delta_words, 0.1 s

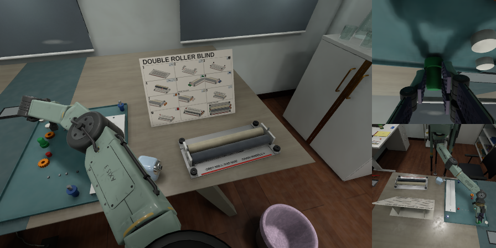R -596 547 629, -33 67 67, -90 0 -44, 21. Base. Head 2 45. Camera 1344, 0 70 71, 100 0 0

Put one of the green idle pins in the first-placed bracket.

R right 11 up 31 near 3 tipnear 2 cw 1 tipleft 2 close 20 B500500500 E501500
